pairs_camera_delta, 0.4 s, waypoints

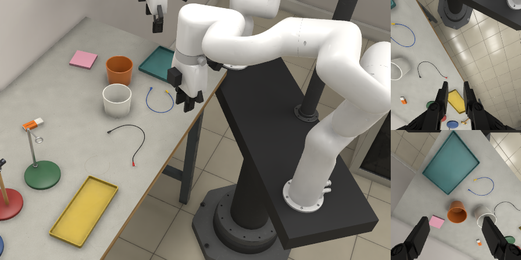R -131 -348 1625, -10 68 73, 27 72 -63, 89. L -26 -81 1370, -9 68 73, 60 62 -50, 28. Camera 1198, 10 -68 -73

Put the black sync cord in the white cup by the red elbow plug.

R: position x=-8 y=-18 z=+17 rotation rx=+0.1 ry=+0.0 rz=+0.0 | L: position x=-89 y=+65 z=+39 rotation rx=+3.4 ry=-21.8 rz=-22.9
